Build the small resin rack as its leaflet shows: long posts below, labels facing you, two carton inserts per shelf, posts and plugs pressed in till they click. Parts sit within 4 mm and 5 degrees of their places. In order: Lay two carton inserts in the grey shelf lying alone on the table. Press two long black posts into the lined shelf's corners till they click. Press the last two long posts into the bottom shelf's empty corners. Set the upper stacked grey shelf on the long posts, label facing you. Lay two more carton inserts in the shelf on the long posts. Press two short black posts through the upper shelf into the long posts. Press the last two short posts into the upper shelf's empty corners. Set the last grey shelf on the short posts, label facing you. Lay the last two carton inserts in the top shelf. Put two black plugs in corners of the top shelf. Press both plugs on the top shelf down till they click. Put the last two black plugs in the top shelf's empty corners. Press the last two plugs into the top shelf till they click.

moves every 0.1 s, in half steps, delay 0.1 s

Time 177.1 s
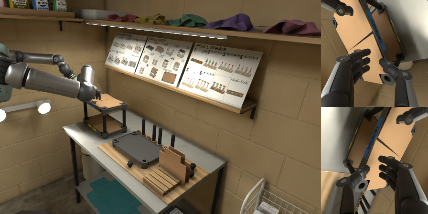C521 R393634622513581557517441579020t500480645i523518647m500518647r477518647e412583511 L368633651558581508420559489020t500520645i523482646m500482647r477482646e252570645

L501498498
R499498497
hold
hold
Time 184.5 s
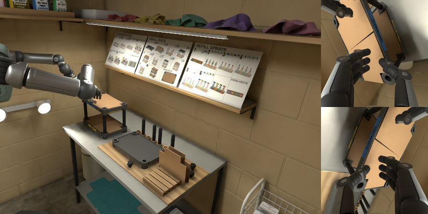C521 R394634622514581557518442579020t500480645i523518647m500518647r477518647e412581513 L368633651559581508420559489020t500520645i523482646m500482647r477482646e252570645

L499498497
hold
hold
L502498514
L504498536
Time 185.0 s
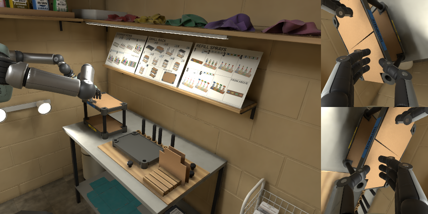C521 R394634622514581557518442579020t500480645i523518647m500518647r477518647e412581513 L368633652559581508420559489020t500520645i523482646m500482647r477482646e252570645

L508498555
L510500565
L510502568
L510504561e530492502
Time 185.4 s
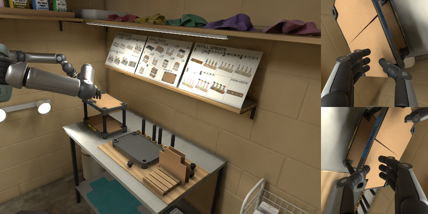C521 R394634622514581557518442579020t500480645i523518647m500518647r477518647e412581513 L370633663558581508420559489020t500519645i523482646m500482647r477482646e255570645

L505512538
L503520513
L500520500
L501512498
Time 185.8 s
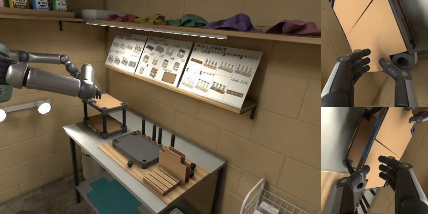C521 R394634623514581557518442579020t500480645i523518647m500518647r477518647e412581513 L372636673559581507420559489020t500519645i523482646m500482647r477482646e258570645

L503510499
L502508501t500502500
L503490499
L499472493t500501500
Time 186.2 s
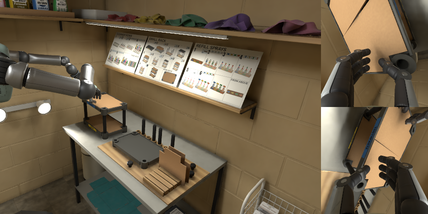C521 R394634622514581557518442579020t500480645i523518647m500518647r477518647e412581513 L372639673559581508420559489019t500519645i523482646m500482647r477482646e259571645

L493466470
L487470446
L486482426
L486494417
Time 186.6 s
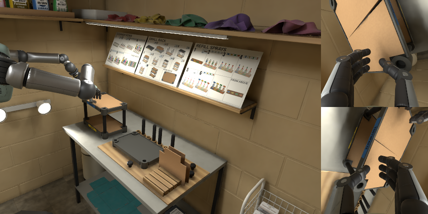C521 R394634622514581557518442579020t500480645i523518647m500518647r477518647e412581513 L371633668559581508420559489020t500520645i523482646m500482647r477482646e256569645

L489500425
L493500443
L497500467
hold
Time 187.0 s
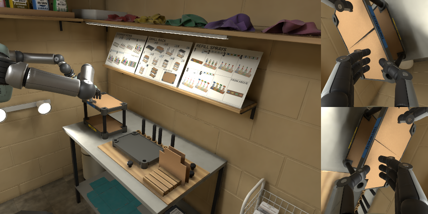C521 R394634622514581557518442579020t500480645i523518647m500518647r477518647e412581513 L368633653559581508420559489020t500520645i523482646m500482647r477482646e252571645

hold
hold
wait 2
L502498496
L504498497
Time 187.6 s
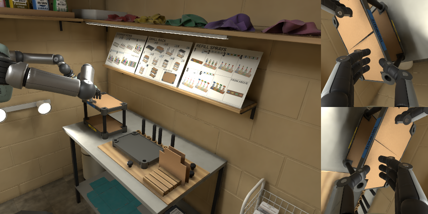C521 R393634622514581557518442579020t500480645i523518647m500518647r477518647e412581513 L368633652559581508420559489020t500520645i523482646m500482647r477482646e252571645

hold
hold
hold
R521498497
R547498499
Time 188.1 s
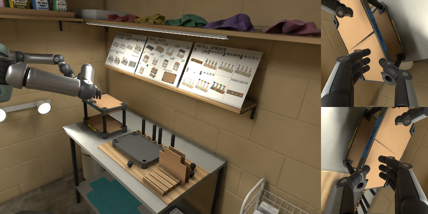C521 R394634622514581557518442579020t500480645i523518647m500518647r477518647e412581513 L369633652559581508420559489020t500520645i523482646m500482647r477482646e252571645

R570496499
R581500498
R572508500502500501500
R552516499
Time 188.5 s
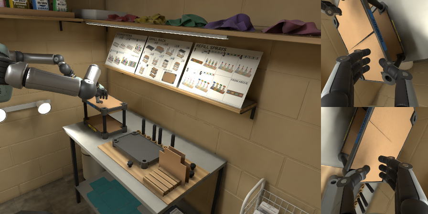C521 R407634623514581556518442579020t500480645i523518647m500518647r477518647e414579509 L369633652559581508420559489020t500520645i523482646m500482647r477482646e252571645

R528520498
R509518500
R502514501
R500508500
